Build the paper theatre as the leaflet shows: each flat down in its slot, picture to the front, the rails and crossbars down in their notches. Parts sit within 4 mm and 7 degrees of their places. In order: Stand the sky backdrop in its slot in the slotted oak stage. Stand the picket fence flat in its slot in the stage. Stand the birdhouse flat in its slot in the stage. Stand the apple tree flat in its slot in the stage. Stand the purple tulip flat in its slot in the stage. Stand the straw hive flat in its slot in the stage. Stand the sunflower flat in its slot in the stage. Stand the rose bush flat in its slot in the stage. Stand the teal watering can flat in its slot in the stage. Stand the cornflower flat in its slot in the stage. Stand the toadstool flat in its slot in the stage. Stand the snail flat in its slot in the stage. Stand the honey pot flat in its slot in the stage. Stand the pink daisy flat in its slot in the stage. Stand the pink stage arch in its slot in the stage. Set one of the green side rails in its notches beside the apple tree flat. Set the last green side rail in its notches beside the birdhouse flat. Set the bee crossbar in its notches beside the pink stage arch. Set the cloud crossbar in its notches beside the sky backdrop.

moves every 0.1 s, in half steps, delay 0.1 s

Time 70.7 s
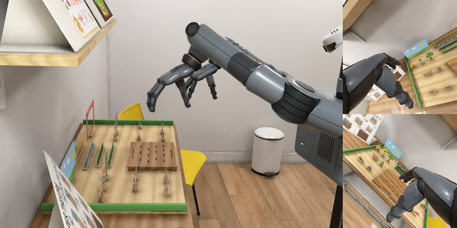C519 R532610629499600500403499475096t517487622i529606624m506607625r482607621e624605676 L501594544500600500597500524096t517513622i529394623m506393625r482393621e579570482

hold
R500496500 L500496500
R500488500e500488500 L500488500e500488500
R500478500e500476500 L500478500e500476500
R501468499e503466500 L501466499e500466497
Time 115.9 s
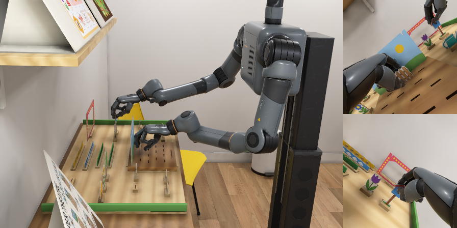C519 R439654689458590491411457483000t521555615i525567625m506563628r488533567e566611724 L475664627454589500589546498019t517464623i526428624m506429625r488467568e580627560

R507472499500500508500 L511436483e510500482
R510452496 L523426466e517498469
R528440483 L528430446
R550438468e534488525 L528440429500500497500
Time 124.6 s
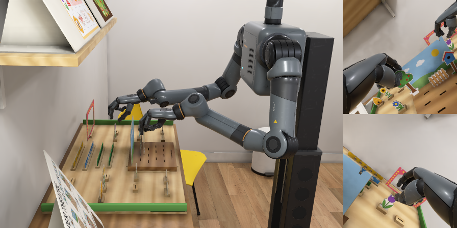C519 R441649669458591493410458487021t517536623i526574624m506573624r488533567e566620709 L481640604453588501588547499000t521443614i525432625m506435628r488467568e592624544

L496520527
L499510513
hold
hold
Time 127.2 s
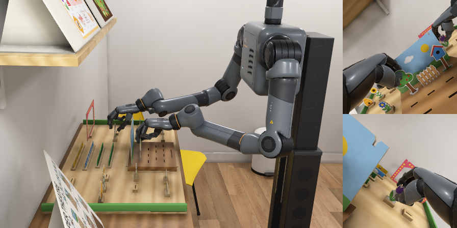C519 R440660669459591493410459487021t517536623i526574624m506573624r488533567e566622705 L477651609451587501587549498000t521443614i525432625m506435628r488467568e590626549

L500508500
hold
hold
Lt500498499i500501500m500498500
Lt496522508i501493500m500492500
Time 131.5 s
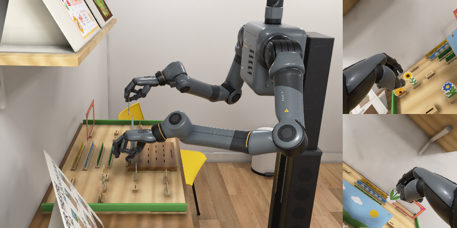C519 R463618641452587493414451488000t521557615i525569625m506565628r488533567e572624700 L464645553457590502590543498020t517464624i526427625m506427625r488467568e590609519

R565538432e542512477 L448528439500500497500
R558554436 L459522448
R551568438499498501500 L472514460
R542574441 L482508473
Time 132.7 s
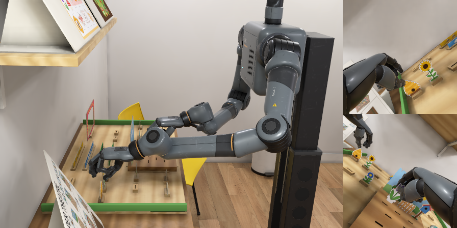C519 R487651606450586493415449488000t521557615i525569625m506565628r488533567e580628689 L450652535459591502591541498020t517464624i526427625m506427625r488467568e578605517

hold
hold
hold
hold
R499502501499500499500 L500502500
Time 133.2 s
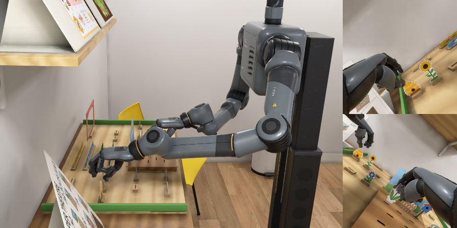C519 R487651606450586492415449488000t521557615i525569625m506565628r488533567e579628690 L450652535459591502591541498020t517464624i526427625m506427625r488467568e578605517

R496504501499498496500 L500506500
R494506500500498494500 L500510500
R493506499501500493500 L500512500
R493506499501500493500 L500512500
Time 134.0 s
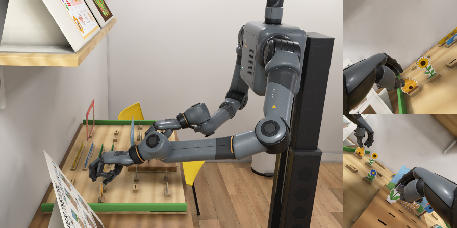C519 R485654605455589492412454487000t521557615i525569625m506565628r488533567e578628689 L450656536459591502591541498020t517464624i526427625m506427625r488467568e578607519

R497508500 L500510500
R497506500 L500512500
R497504500 L500512500
R497504500 L500510500
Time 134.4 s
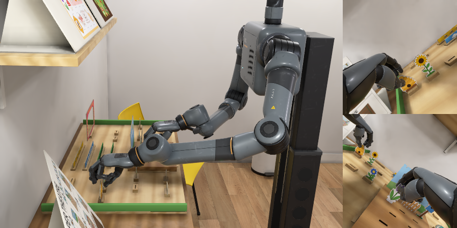C519 R484655605455589492412454487000t521557615i525569625m506565628r488533567e577628688 L450659535460591501591540498020t517464624i526427625m506427625r488467568e578608520

R499504499 L500510500
R499504499 L500510500
R500504500 L501510501
R500504500 L501512501
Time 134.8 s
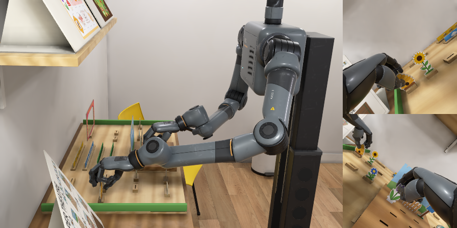C519 R484656605455589492412454487000t521557615i525569625m506565628r488533567e577628688 L450661535460591501591540498020t517464624i526427625m506427625r488467568e577609522

R501508501 L500508500
R501510501
R500508500
R500508500
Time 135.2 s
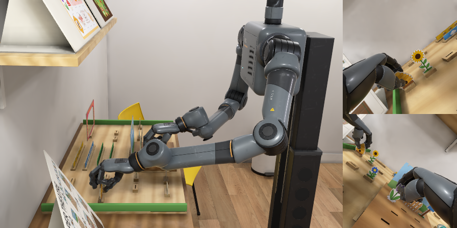C519 R484658605455589492412454487000t521557615i525569625m506565628r488533567e577628688 L450663536460591501591540498020t517464624i526427625m506427625r488467568e577610523

hold
hold
Rt502504498i500501500m500503500
Rt497476508i500505500m500508500
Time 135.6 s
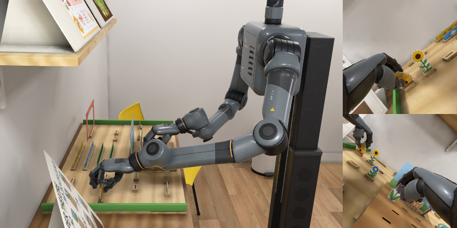C519 R484659605455589492412454487000t521557615i525569625m506565628r488533567e577628688 L450662535460591501591540498020t517464624i526427625m506427625r488467568e577610523

Rt497472510i501506500
Rt496471509m500505500
Rt498490503i500501500m500501499
Rt499503500i500498500m500500498
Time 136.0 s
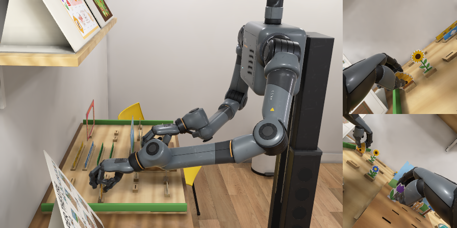C519 R484659605455589492412454487026t518532624i526575625m506573628r488533567e577628688 L450662535460591501591540498020t517464624i526427625m506427625r488467568e577610523

Rt500507499m500500498
Rt500506499m500500498
hold
Rt500501500
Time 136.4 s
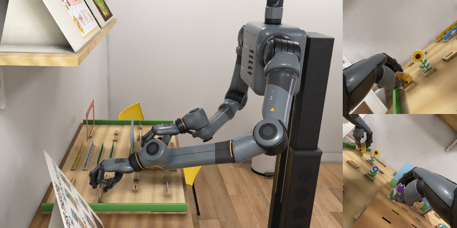C519 R484659605455589492412454487022t517535624i526573625m506573625r488533567e577628688 L450662535460591501591540498020t517464624i526427625m506427625r488467568e577610523

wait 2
Lt504478491i499505501m500506501
Lt505476490i499509499
Lt504480490i499510498m500506501
Lt504484489i499511497m500507500
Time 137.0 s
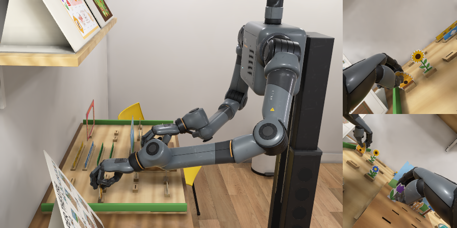C519 R484659605455589492412454487021t517536624i526573625m506573625r488533567e577628688 L450663535460592501591540498001t520449619i525432625m506431626r488467568e577610523

Lt505480485i499511497m500507499
Lt506477482m500508499
Lt505478482m500508499
Lt504479483m500509498
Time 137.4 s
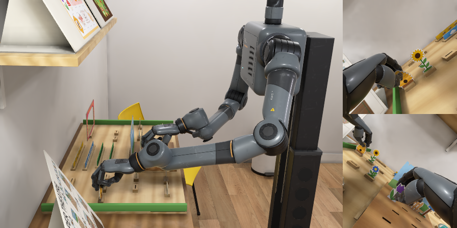C519 R484659605455589492412454487021t517536624i526573625m506573625r488533567e577628688 L450663535460592501592540498000t521444616i525433624m506435627r488467568e578610523

Lt503480484
Li499512497
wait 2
R500478500 L497496503501500507500
R500452503 L501492501500500511500
R501432516501500499500e500498511 L501472501500500508500
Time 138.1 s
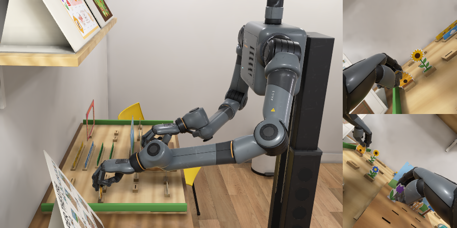C519 R484657605455589492412454487021t517536624i526573625m506573625r488533567e577628688 L450663535458591501591542498000t521443614i525432625m506435628r488467568e579611524

R504426535e501498524 L504448504
R504436561e513496544 L518438518
R503454582e523492559 L534434534500500500500
R498470595500500497500e524484569 L548442551e541490484
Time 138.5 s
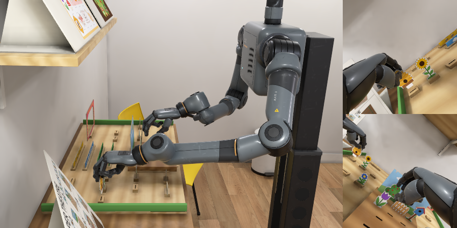C519 R485643613455589492412455486021t517536624i526573625m506573625r488533567e578627693 L452654537455589501589545498000t521442614i525431625m506434628r488467568e582610521

R494484599e525480574 L559456565e548502497
R490494600e527476572 L564470572499500501500e551512511
R487502600e527470569 L565478576e549516518
R483508599e524466566 L565484579501500501500e547518524
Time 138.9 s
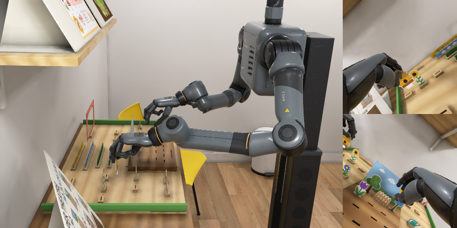C519 R484638634457590492411456486021t517536624i526573625m506573625r488533567e584623709 L464643550454589501589546498000t521442614i525431625m506434628r488467568e592610520

R480512599e523464562 L564488581e545522531
R479514598501502499500e521464555 L559492582e540524537
R476518598e518462550 L556494585e535522541
R474522596e516462547 L554498588e531524545
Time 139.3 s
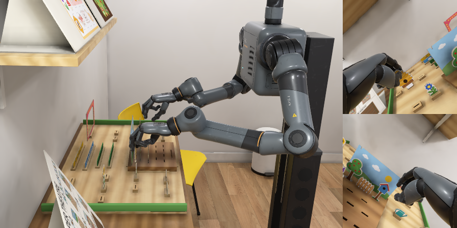C519 R480641655457590493411456486021t517536624i526573625m506573625r488533567e589615723 L478640567453588501588547499000t521442614i525431625m506434628r488467568e602614527

R474524596 L551502588e528524548
R473526595 L545506591e523524554
R473526595500500497500 L538510595501500501500e515524558
R473526595 L527518598e504526561
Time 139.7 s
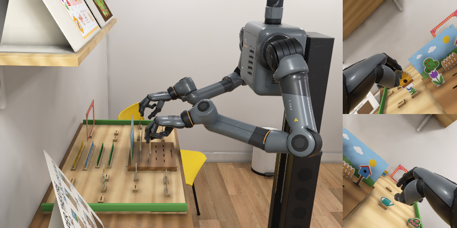C519 R475646676457590493411457486021t517536624i526573625m506573625r488533567e592607732 L489640586453588501588547499000t521442614i525431625m506434628r488467568e608620538

R473528592 L513526598e491526562
R474530588 L498530592500502500500e479524561
R476528583 L487534583e470520555
R479522572 L479534566e467516547
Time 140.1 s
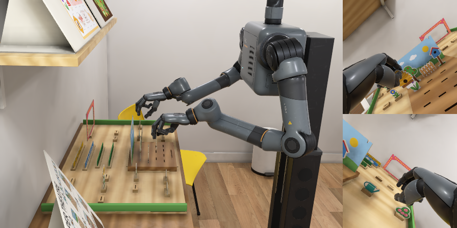C519 R469652696458591493410458486021t517536624i526573625m506573625r488533567e592602737 L493645607453588501588547499000t521442613i525431625m506434628r488467568e607625551

R484516558 L474530551e467510535
R491512542 L480524537e472506523
R494508528501502499500 L486516523e473504504
R497504514 L493508510e482502496
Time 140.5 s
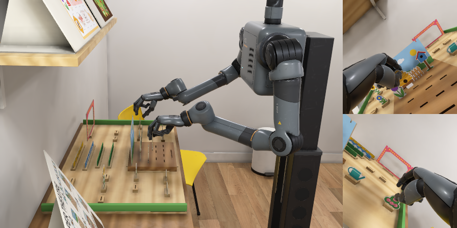C519 R465656709458591493410458486021t517536624i526573625m506573625r488533567e590599739 L488652619453588501588547499000t521442613i525431625m506434628r488467568e600628560

R499500504500500500500
hold
hold
R501500499
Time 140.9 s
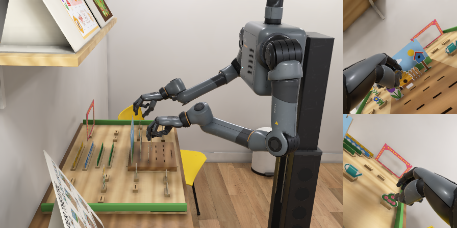C519 R465657711459591493410458486021t517536624i526573625m506573625r488533567e590599739 L487653620453588501588547499000t521442613i525431625m506434628r488467568e598628559

L500504500499498501500
L497508500
L497510500500498503500
L497508500499496504500
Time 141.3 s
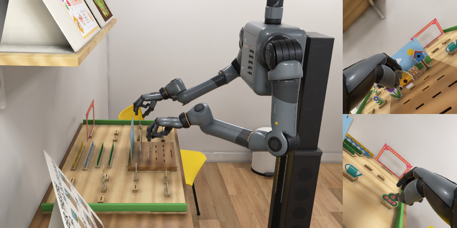C519 R465657711459591493410458487021t517536624i526573625m506573625r488533567e590599739 L487654621452588500588548499000t521442613i525431625m506434628r488467568e598628560

L499508499497496503500e492500497
L497508500e486500491
L497510500e487500493
L494510500500498500500
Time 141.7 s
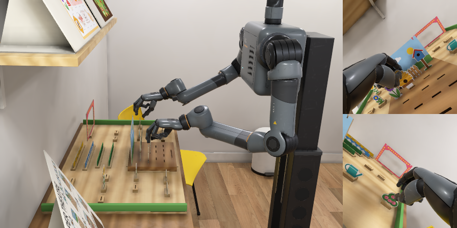C519 R465657711459591493410458487021t517536624i526573625m506573625r488533567e590599739 L486656621450587498587550500000t521442613i525431625m506434628r488467568e596628559

L493508499
L494508500
L496508499
L497506500
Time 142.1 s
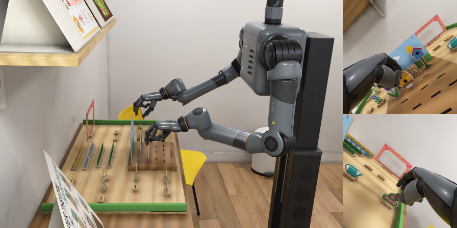C519 R465657711459591493410458487021t517536624i526573625m506573625r488533567e590599739 L485658620450587498587550501000t521442613i525431625m506434628r488467568e595628559

L497504500
L497504500
L499504499
L501506499
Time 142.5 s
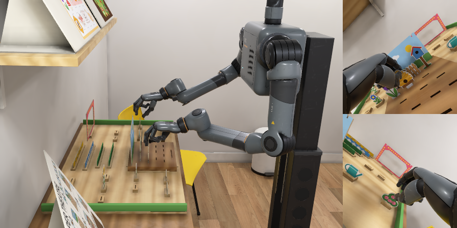C519 R465657711459591493410458486021t517536624i526573625m506573625r488533567e590599739 L484659620450587498587550501000t521442613i525431625m506434628r488467568e594628560

L503508500
L503508500
L500508500
L500508500
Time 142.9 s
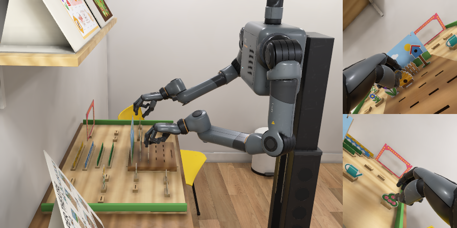C519 R465657711459591493410458486021t517536624i526573625m506573625r488533567e590599739 L485660620450587498587550501000t521442613i525431625m506434628r488467568e594628559

L500506500
hold
hold
Lt498515507i501494500m500494500
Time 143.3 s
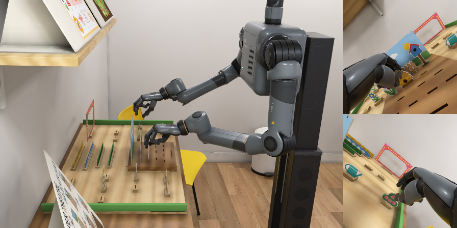C519 R465657711459591493410458486021t517536624i526573625m506573625r488533567e590599739 L485661620450587498587550501000t521441613i525431625m506434628r488467568e594628559

Lt497524509i501493500m500492500
Lt498527511i501493500
Lt498518505i500497500m500496499
Lt499503501i500501500m500499498
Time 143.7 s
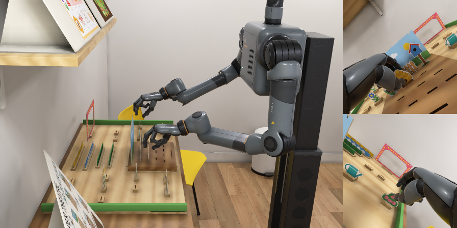C519 R465657711459591493410458486021t517536624i526573625m506573625r488533567e590599739 L485661620450587498587550501023t519465623i526424625m506427628r488467568e594628559

Lt499497500i500503500
Lt499496500m500501498
hold
Lm500500499
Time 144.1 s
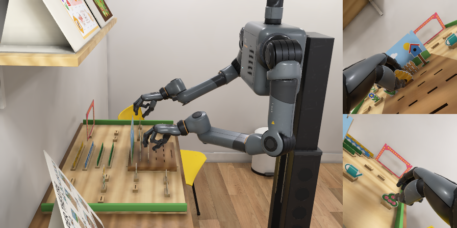C519 R465657711459591493410458486021t517536624i526573625m506573625r488533567e590599739 L485661620450587498587550501021t517464623i526427625m506427625r488467568e594628559

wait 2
L500476500
L500450500
L499428496500502497500
L494414492e493500499
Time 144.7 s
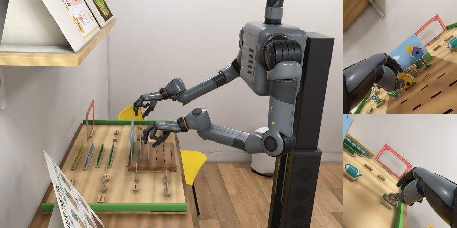C519 R465657711459591493410458486021t517536624i526573625m506573625r488533567e590599739 L484656620450587498587550501021t517464623i526427625m506427625r488467568e595628560

L489408480500500497500e483500497
L480412466500500497500e477500494
L469424449500500497500e472498486
L459442433500500497500
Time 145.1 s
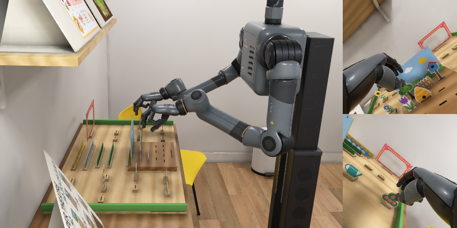C519 R465657711459591493410458486021t517536624i526573625m506573625r488533567e590599739 L482637616452588499588548500021t517464623i526427625m506427625r488467568e592628559

L451466422500500497500
L449488415500500497500
L451502414501500499500
L451512414501502499500
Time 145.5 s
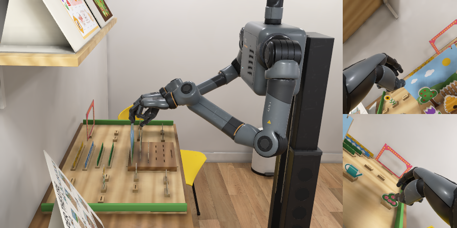C519 R465657711459591493410458486021t517536624i526573625m506573625r488533567e590599739 L472629600455589499589545500021t517464623i526427625m506427625r488467568e586627553

L453522414500500497500
L455528415500500497500e486482455
L458532415501500499500e487480453
L459536414501500499500e487480459
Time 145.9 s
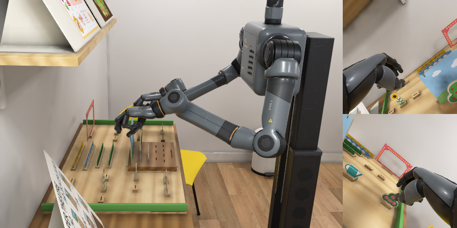C519 R465657711459591493410458486021t517536624i526573625m506573625r488533567e590599739 L462634582457590500590543499021t517464623i526427625m506427625r488467568e582623543

L463540418500500497500
L465538425500500497500
L469534438
L475530449501500499500
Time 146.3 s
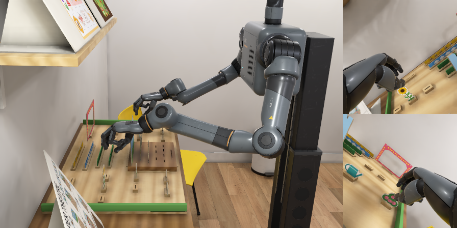C519 R465657711459591493410458486021t517536624i526573625m506573625r488533567e590599739 L453642564458591501591542499021t517464623i526427625m506427625r488467568e579619535

L483522463
L487516476
L493510487
hold
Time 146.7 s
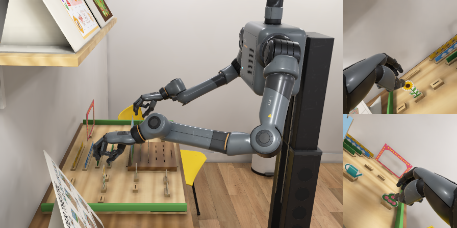C519 R465657711459591493410458486021t517536624i526573625m506573625r488533567e590599739 L449648556459591501591541499021t517464623i526427625m506427625r488467568e577617533

hold
hold
hold
L501510501
L503520503499502499500
